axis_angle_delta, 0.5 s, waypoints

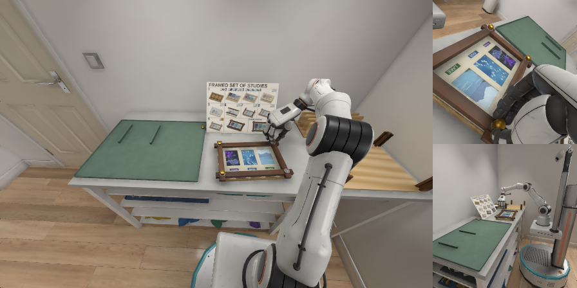R 634 -61 72, -1 -1 -100, -28 96 0, 15, tips 21 45 177, 34 80 179, 9 81 178, -14 57 93, -30 56 85. Base. Camera 22 168 609, 70 10 -71, 15 -99 0

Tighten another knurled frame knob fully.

position: 0.0 -0.1 0.0; rotation: 0.00 0.00 -1.00 26.4; gripper: 0.0; thumb: 0.1 1.3 -0.3; index: -0.2 -0.5 -0.3; middle: -0.1 -0.3 -0.1; ring: 0.0 0.0 -0.8; little: 0.1 0.1 -0.7
base: 0.0 0.0 0.0
